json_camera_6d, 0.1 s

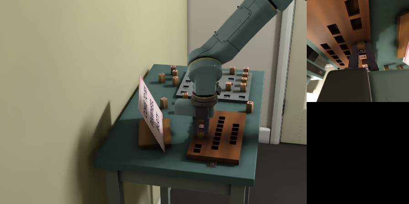R 138 80 1255, 4 88 46, -97 -8 24, 16. Camera 1516, -4 -88 -47
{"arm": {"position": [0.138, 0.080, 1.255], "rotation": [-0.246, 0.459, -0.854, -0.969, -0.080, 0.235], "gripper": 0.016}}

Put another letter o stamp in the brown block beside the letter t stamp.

{"arm": {"position": [0.139, 0.080, 1.255], "rotation": [-0.246, 0.459, -0.854, -0.969, -0.080, 0.235], "gripper": 0.027}}
